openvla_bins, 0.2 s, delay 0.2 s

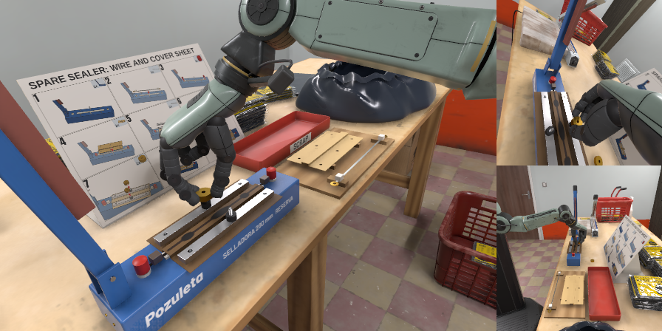R -69 37 468, 9 87 48, -99 13 -6, 16, tips 20 38 148, 31 73 150, 8 73 149, -13 51 67. Base. Camera 352, -9 -87 -48

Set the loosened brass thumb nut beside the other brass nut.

128 128 127 123 78 102 2 128 128 128 128 128 128 128 128 128 128 128 128 128 128 128
